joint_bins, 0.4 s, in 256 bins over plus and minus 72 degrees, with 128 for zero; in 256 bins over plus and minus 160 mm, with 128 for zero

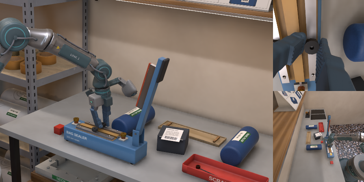R joints 46 28 94 3 52 73, 446 -424 94, 10 -6 -99, 86 -50 12, 22. Torso joints 19. Base. Camera -1102 -1032 854, 90 28 -34, 31 -95 4

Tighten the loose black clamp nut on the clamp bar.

126 129 127 116 131 223 1 128 128 128 128
